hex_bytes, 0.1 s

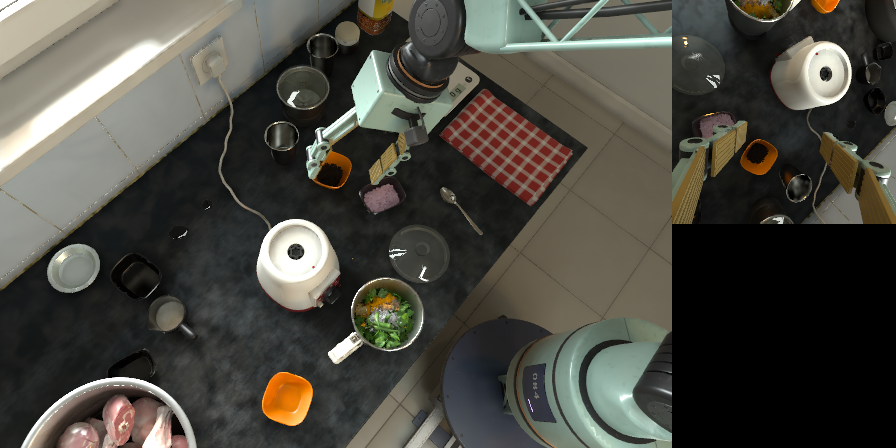R 49 748 397, -34 93 -12, -93 -35 -10, 114. Base. Camera 966, 4 93 36, 100 -4 0

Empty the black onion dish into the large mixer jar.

78673A80C79E89EA2C597800800800
